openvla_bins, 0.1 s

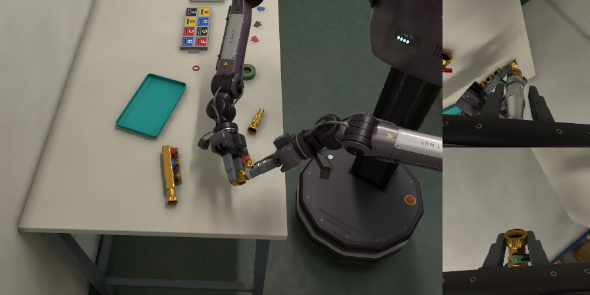R 41 81 1126, 20 88 -43, 58 24 77, 31. L 92 53 1092, -78 42 46, -34 33 -88, 37. Camera 1902, -4 -57 -82

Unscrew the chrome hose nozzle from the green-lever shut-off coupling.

128 128 128 128 128 128 1 128 128 128 96 145 147 87
